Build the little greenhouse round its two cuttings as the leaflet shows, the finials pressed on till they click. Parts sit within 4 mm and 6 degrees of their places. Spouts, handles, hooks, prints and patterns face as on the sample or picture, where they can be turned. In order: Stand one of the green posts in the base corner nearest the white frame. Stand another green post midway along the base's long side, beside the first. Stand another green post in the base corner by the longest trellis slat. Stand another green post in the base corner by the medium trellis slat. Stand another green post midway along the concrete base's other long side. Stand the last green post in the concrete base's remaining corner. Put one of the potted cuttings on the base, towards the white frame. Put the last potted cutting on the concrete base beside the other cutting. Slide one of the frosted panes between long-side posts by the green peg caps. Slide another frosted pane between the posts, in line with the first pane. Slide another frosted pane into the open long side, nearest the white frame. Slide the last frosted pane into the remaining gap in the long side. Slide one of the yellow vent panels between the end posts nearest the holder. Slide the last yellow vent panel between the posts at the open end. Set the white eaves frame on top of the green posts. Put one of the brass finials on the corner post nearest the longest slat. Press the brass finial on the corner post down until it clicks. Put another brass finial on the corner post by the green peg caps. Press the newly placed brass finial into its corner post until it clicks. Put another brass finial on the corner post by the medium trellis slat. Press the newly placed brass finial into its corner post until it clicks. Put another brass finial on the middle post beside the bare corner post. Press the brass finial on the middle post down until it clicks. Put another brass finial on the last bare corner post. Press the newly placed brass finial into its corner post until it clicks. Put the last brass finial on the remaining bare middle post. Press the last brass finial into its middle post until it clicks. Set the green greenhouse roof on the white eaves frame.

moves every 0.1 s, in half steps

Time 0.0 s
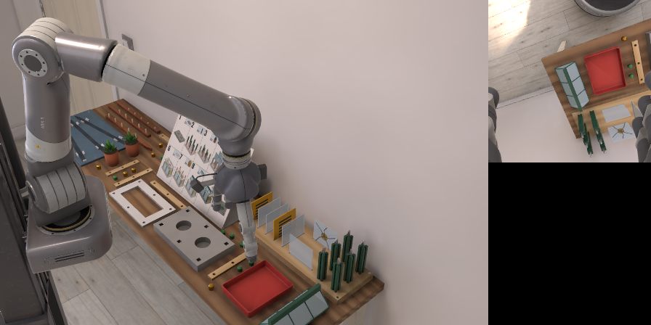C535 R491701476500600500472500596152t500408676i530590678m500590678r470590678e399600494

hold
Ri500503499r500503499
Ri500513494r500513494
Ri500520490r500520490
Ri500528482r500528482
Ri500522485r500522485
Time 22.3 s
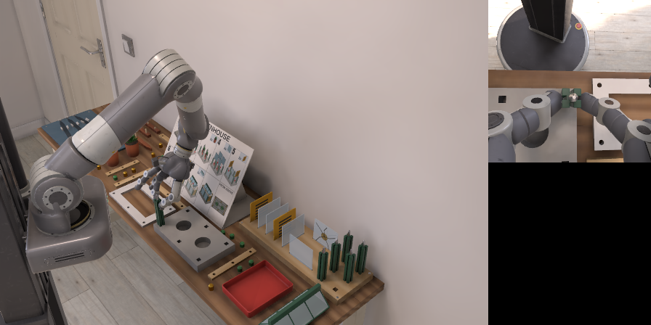C535 R423771589455585473440494580016t500480675i530594676m500520678r470599675e450638543

R498472498t500497500m500503500
R498444498t500496500m500502500
R506418497m500502500
R517408492500500498500t500499500i500510495m500501500r500508495
R545428476501500496500t500499501i500519489r500514491
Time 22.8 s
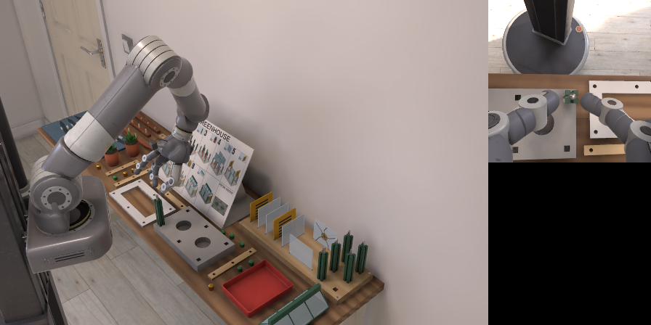C535 R425755588456586473440495580023t500476675i530596676m500522678r470600674e443627536

R574458462505500493500i500520488r500515490
R591484453507500493500i500519487r500515489
R596498451505500493500t500499500i500514490r500513490
R596502451505500491500
R595502453507500491500i500505496r500506495
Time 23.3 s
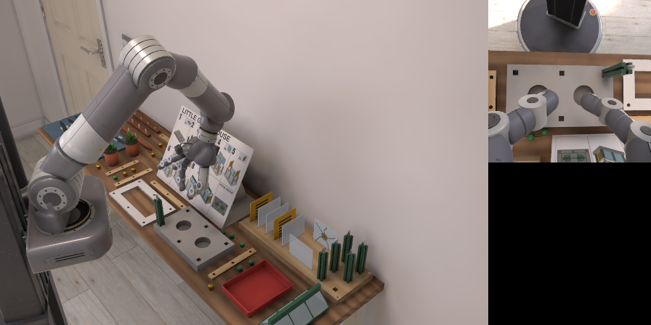C535 R449749576462590479440494580024t500475676i530623659m500523678r470622659e442622524

R594502451507500491500
R594502451507500489500
R595504453507500489500
R595502453509498489500
R594502451509500491500
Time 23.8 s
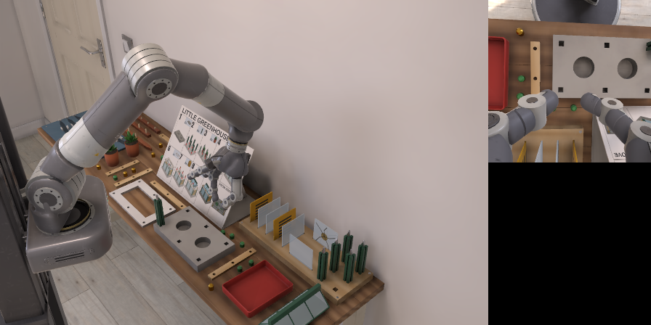C535 R478750561471595486439493579024t500475676i530624657m500523678r470625657e444623514

R594502451507500491500
R595504453507500489500
R595504453507500489500
R594504451507500489500
R594502451509500489500e523526465
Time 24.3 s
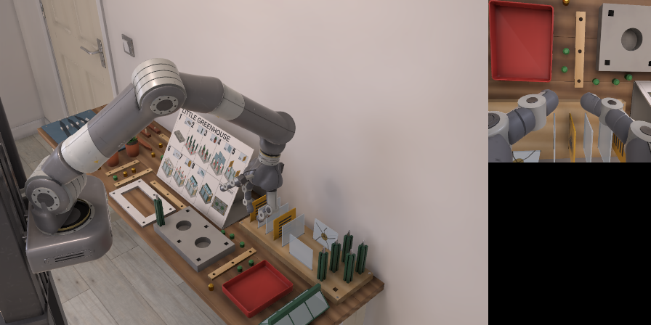C535 R504751547480598493439493579024t500475676i530624657m500523678r470625657e450628507

R593502453509500491500
R594502451509500489500
R595504453507500489500
R595504453507500489500
R594504451509500489500
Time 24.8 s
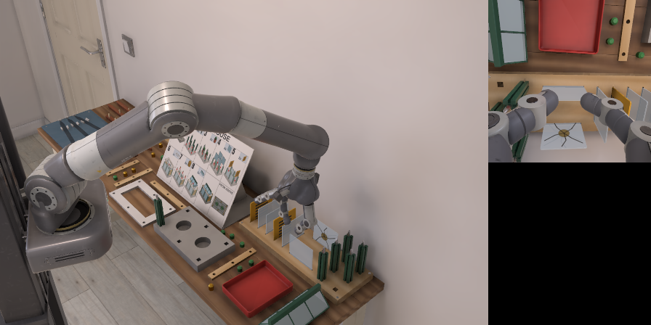C535 R531752534488599501438492578024t500475676i530624657m500523678r470625657e457638499

R592504451509500489500
R587512456507500491500
R578524463505500491500
R549534477503500494500
R521536489501500496500
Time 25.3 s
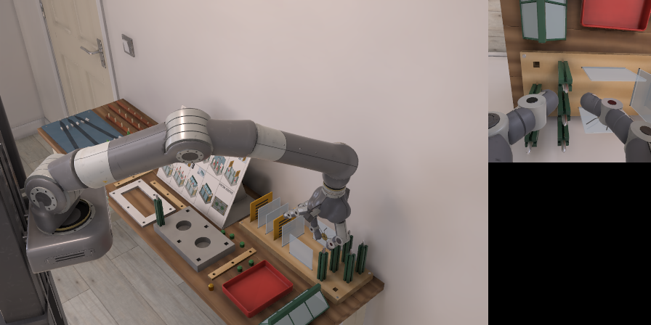C535 R550758524494600506438491578024t500475676i530624657m500523678r470625657e465652495

R504522497
hold
hold
hold
R500514502
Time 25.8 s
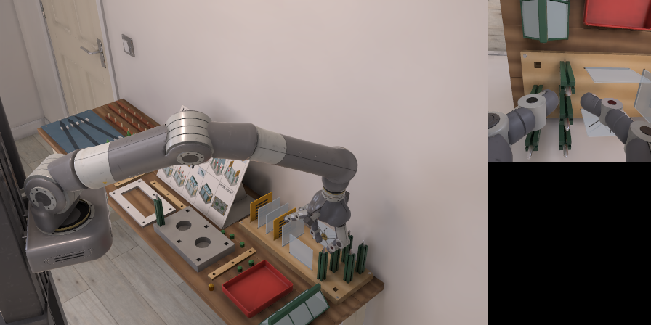C535 R550760524495600506438492578024t500475676i530624657m500523678r470625657e465653495

R498530502
R498538502
R500538502
R500530500
R500520500t500503500m500496500
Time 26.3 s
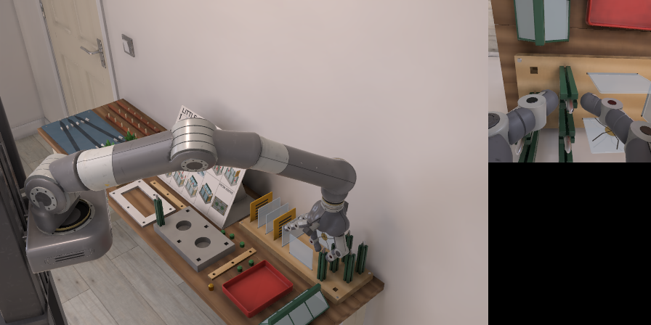C535 R550769524495600506438492578024t500475676i530624657m500522678r470625657e467658495

R500510500t500504500
Rt500504500m500495500
R500502500t500504500m500495500
Rt500499500m500499500
R498502500t500512495i500497503m500480491r500497503
Rt500525488i500493506m500462478r500493506
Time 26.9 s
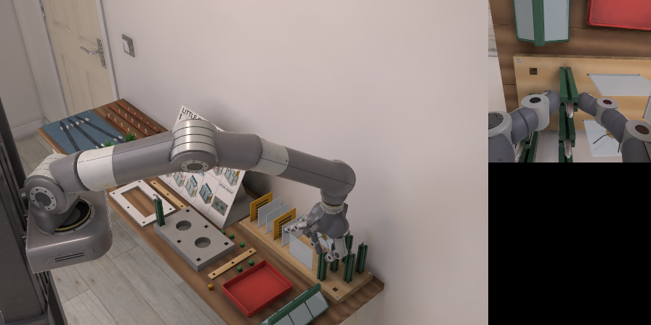C535 R550770524495600506438492578014t500479675i530623658m500517677r470624658e468659495

Rt500535481i500493506m500451466
R500500500i500492506m500452468r500492506
R500496500i500492506r500492506
R500472500i500492506r500492506
R498444500i500492505r500492505
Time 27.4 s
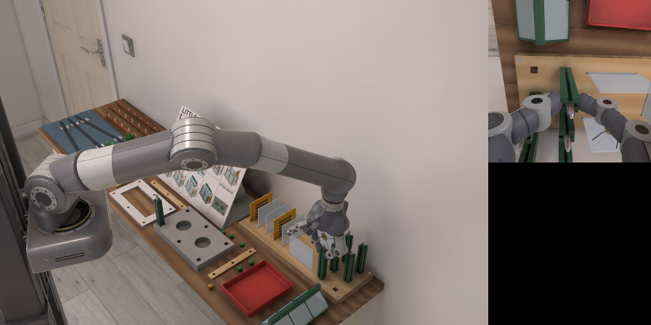C535 R550768524495600506438492578012t500481674i530613667m500516677r470613667e467657495

R488418504i500492505r500492505
R475406509i500493504r500492505
R452418519i500492504r500492505e460430487
R427442526r500493504e451426484
R410472532i500494503e448430491
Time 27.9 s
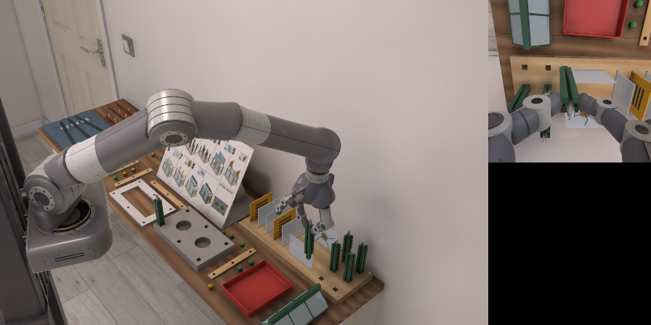C535 R537746529496600506438493578012t500481674i530600674m500516677r470600674e457639493

R402494537i500494503e451438497
R400508538e456448500
R402512537t500532483r500498501e458454504
R402512535e461458507
R400512536e461460509
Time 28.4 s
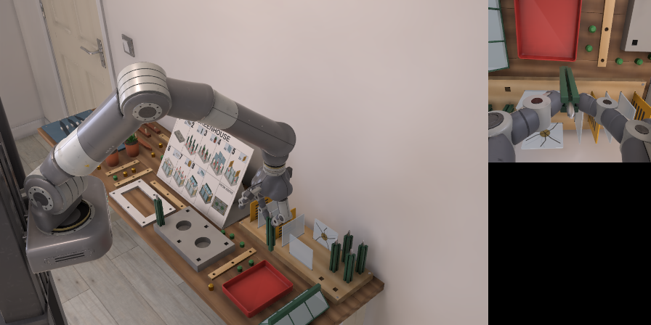C535 R510749540496600506438493578012t500481674i530595676m500516677r470598675e444624494

R400512536e463464511
R402512535e464466515
R402512537
R402514537
R402512535
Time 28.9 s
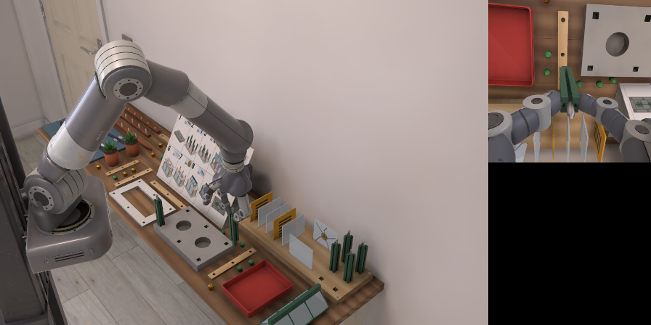C535 R482753550496600506438493578012t500481674i530595676m500516677r470598676e434615499

R402512535
R400512538
R402512537
R402512535
R402512535
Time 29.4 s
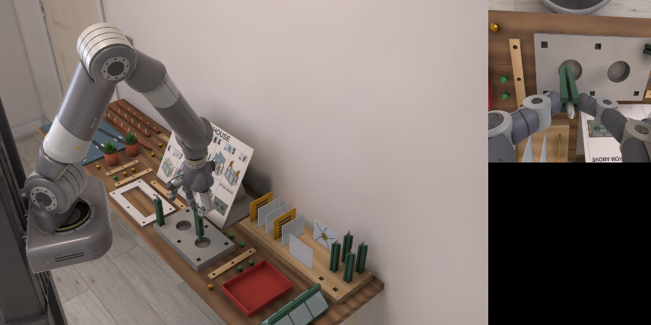C535 R455756560496600506438493578012t500481674i530595676m500516677r470598676e425608507

R408512535
R417514531
R444522520
R473526510
R490518503
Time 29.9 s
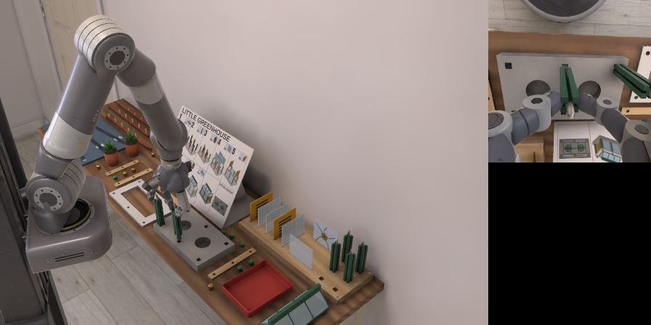C535 R439762566495600506438493578012t500481674i530595676m500516677r470598676e422607516

hold
hold
hold
hold
R502502500502498500500
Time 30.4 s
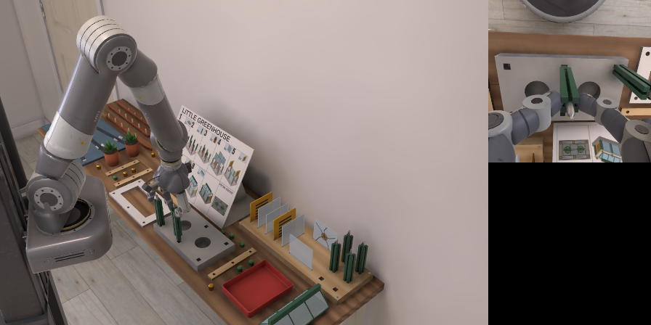C535 R439762566495600506437492578012t500481674i530595676m500516677r470598676e423608516

R502506500502496502500
R500508500
R500510500
R500510500
R500510500
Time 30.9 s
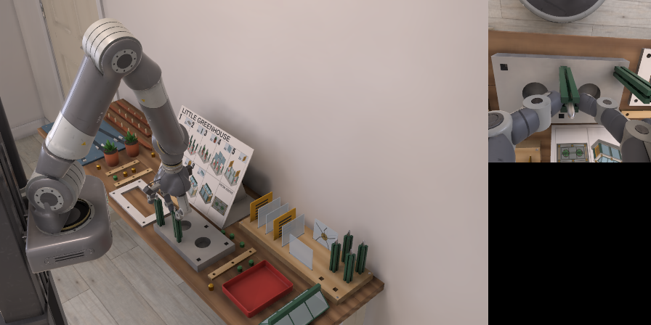C535 R439764566494600507436491577012t500481674i530595676m500516677r470598676e426609517

R500512500
R500514500
R500514500
R500514500
R500516500
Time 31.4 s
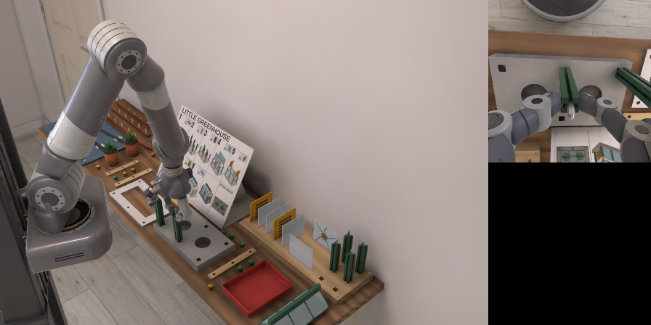C535 R439767567494600507436491577012t500481674i530595676m500517677r470598676e428610519

R500516500
R498516500
R498516500
R500512498
hold
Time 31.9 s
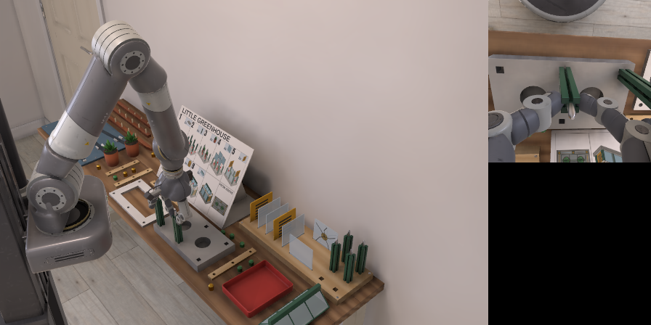C535 R439769566495600507436491577012t500481674i530595676m500517677r470598676e429612521

hold
R498506500498500500500t500529486m500455473r500499500
R498504500t500513495m500477491
R500502500t500499500m500499500r500501500
R500498500t500498500m500501500r500501500
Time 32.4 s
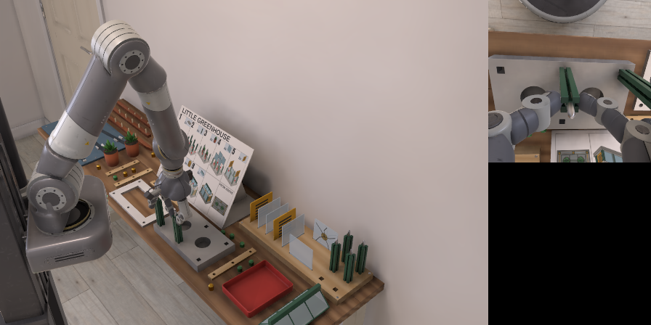C535 R439769566495600506436492577015t500479674i530595676m500518677r470598675e429611521

R500476500t500498500m500502500
R500448500t500498500m500502500
R506426497
R517424492t500500501i500512494m500502500r500511494
R546450484502500500500t500499501i500518490r500515491
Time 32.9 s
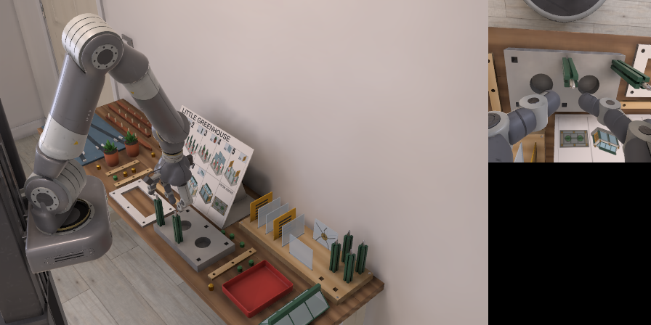C535 R442753565495600506436492577020t500477675i530601674m500521677r470603673e417605512

R573480476504500497500t500499501i500523486m500502500r500515491
R593496469t500498501i500518487m500502501r500512491
R598500467502502498500r500510492
R598500467503502496500i500505496r500509492
R598500467i500505496r500511490
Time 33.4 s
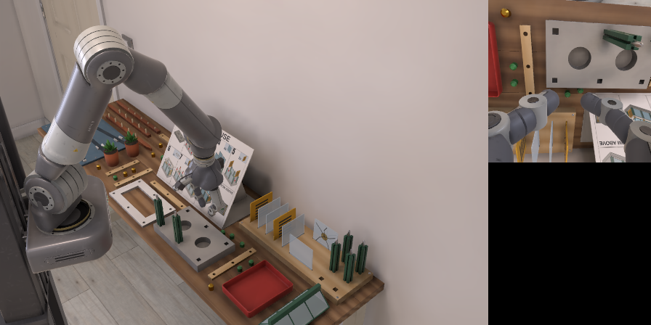C535 R468752557498600510436491577024t500476676i530621661m500523678r470617664e424608503

R600500466501500496500r500510491
R602502466503500494500t500499500i500503497r500508492
R598500467503500494500r500505496
R598500465i500503497r500505496
R598500467503502496500r500505496
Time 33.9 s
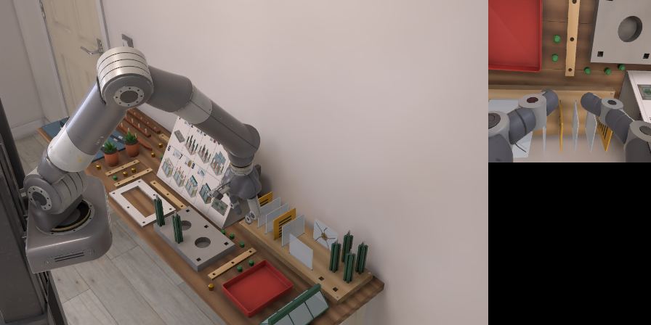C535 R495752547501599512436491576024t500475676i530622660m500523678r470623658e435616495

R600502466503502494500i500504496r500502498
R598500467503500494500
R599500468
R600500466501500496500i500503497
R598500467503500494500
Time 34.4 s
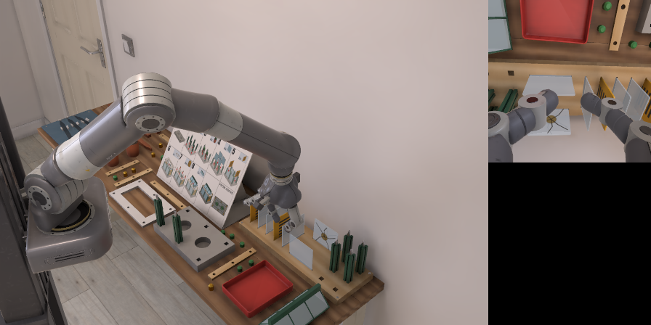C535 R523752537504599515436491576024t500475676i530621660m500523678r470625657e447628489

R598500467503502494500i500503497
R598500467503502494500
R599502468
R601502468503500496500i500503497
R599500468503500494500
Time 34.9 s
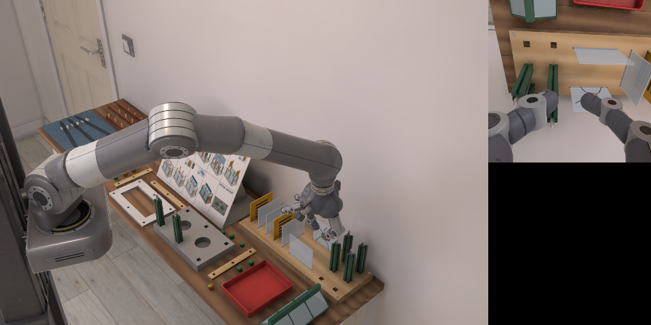C535 R551753528508598518436491576024t500475676i530620661m500523678r470625657e458644487

R596502467
R587510470501500494500i500503497
R573522476
R545530486501502496500i500503497
R516534496i500503497
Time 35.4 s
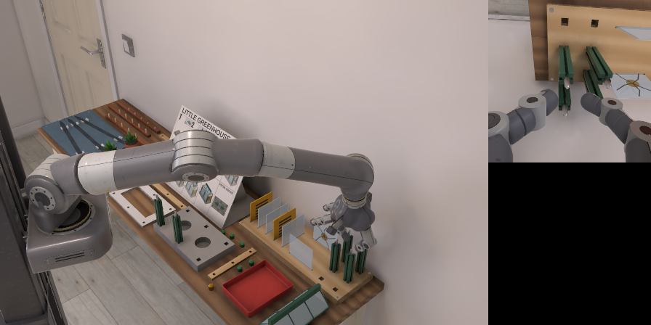C535 R569757522510598520436491576024t500475676i530619662m500523678r470625657e468662491

R502522500i500506495
hold
hold
hold
R498514500
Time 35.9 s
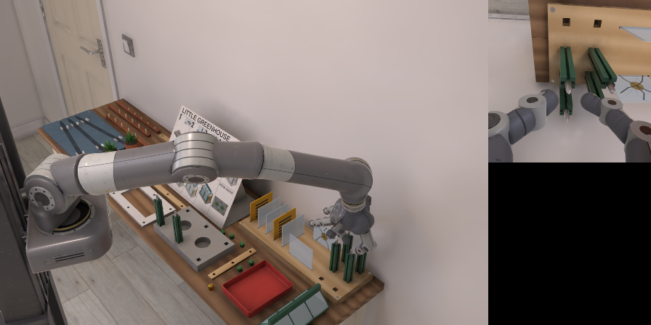C535 R569760522511597519436492576024t500475676i530624658m500523678r470625657e469664490

R498528500
R498538500
R500536502
R500528502
R500520500t500504500m500495500
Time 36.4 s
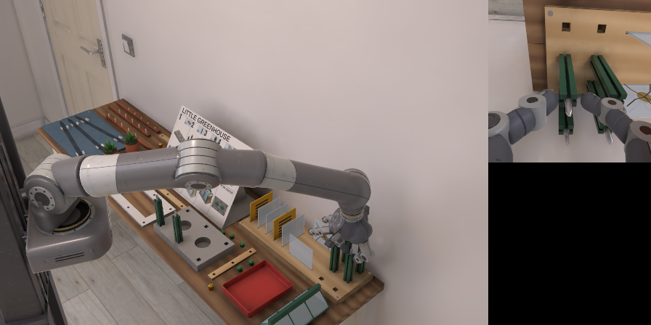C535 R569769522511597519436492577024t500475676i530624657m500523678r470625657e470668490

R500510498t500505500
Rt500505500m500494500
R500502500t500505500m500494500
Rt500506498m500489496r500499501
Rt500520491i500497503m500469484r500494505
Rt500531483i500493506m500453469r500493506
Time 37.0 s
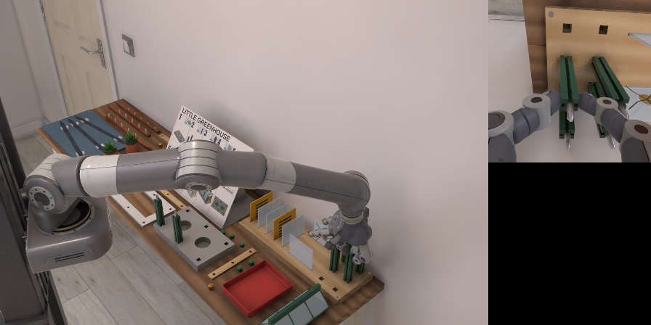C535 R569770522511597519436492577014t500480676i530624658m500517678r470624658e470669490

Rt500534480i500491508m500450465r500493506
Rt500535481i500492507m500449466r500492506
R500494500t500534482i500492506r500492506
R500470500t500533482i500493505m500449465r500492506
R500442500i500495504r500492505
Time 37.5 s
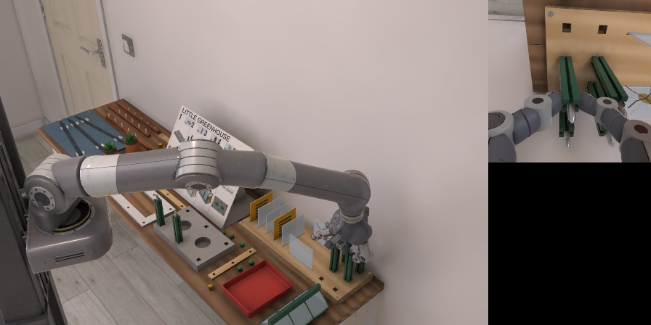C535 R569769522511597519436492577012t500482675i530613667m500517678r470613666e470667490

R498414500i500494504r500492505
R496400501i500497502r500493504e485456496
R494392503r500493504e484454498
R489396508e479448507
R468406520
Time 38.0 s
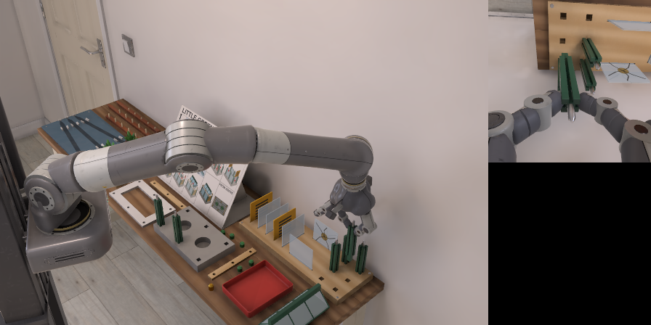C535 R568744522512597519436492577012t500481675i530605672m500517678r470602673e465654490

R446424536r500497501
R428454546
R414486554r500497501
R411510556r500496501
R411518558
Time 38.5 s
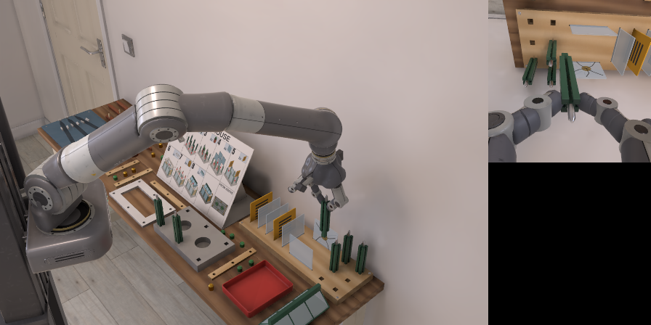C535 R548732535512597519436493577012t500481675i530605672m500517678r470597675e451633490

R411522556
R411522556
R411522556
R411522558
R413522558
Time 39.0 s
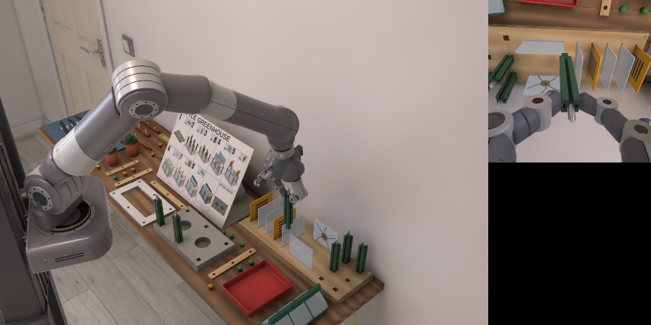C535 R523738552512597519436493577012t500481675i530605672m500517678r470594676e441622494

R413520556
R411520556
R411522556
R411522558
R413522558
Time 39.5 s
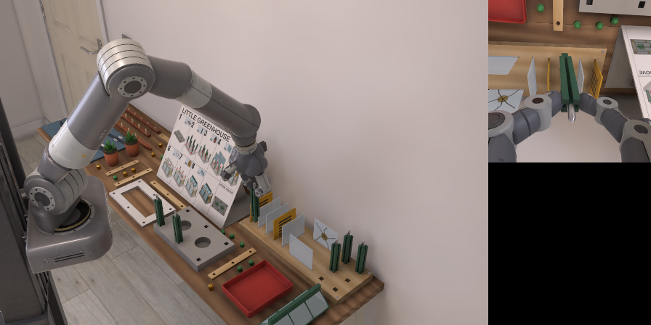C535 R499744568512597519436493577012t500481675i530605672m500517678r470594676e434614503

R413522556
R411522556
R411522556
R411520556
R413522556
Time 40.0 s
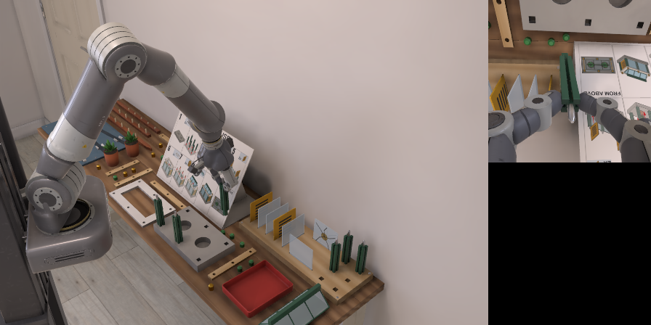C535 R474750584512597519436493577012t500481675i530605672m500517678r470594676e428610516

R413522556
R411522556
R413520558
R416520554
R424522549
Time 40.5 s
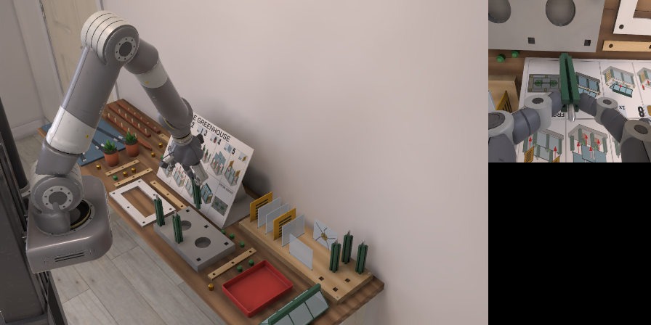C535 R450756600512597519436493577012t500481675i530605672m500517678r470594676e421609532

R448526531
R474528516
R493518505
hold
R500500500
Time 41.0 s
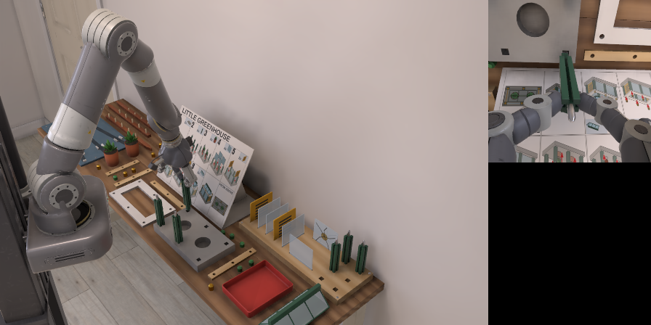C535 R443762605511597519436492577012t500481675i530605672m500517678r470594676e419611541

hold
R500500500500498500500
R500504498502498502500
R500508498503498504500
R500508500
